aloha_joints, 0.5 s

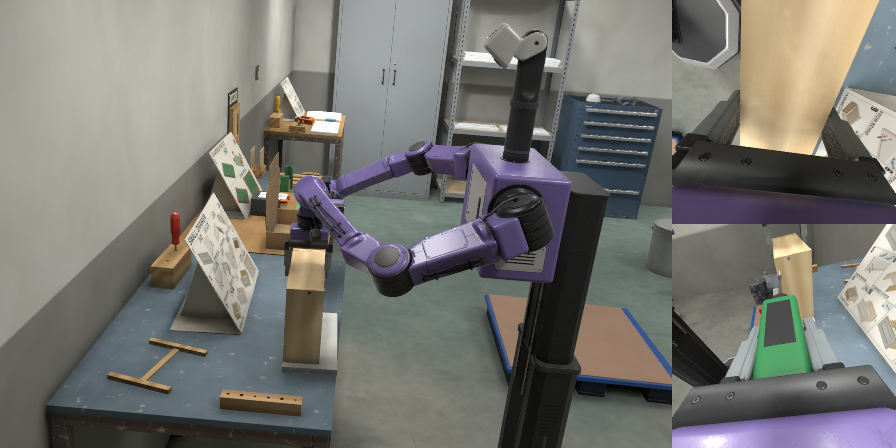R joints 75 64 72 55 139 113 -158, 501 -375 204, 0 97 -23, 100 0 0, 46. L joints 63 10 118 79 9 133 101, 530 5 208, 0 0 -100, 100 4 0, 90. Torso joints 826. Base. Camera 435 1530 878, 2 -94 -33, -100 -4 7
[1.104, 0.170, 2.064, 1.377, 0.164, 2.325, 1.766, 0.95, 1.306, 1.111, 1.259, 0.964, 2.428, 1.974, -2.759, 0.49, 0.826, 0.000, 0.000, 0.000]

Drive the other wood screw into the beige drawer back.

[1.153, 0.177, 2.048, 1.392, 0.198, 2.348, 1.694, 0.84, 1.309, 1.121, 1.260, 0.978, 2.429, 1.969, -2.757, 0.38, 0.826, 0.000, 0.000, 0.000]
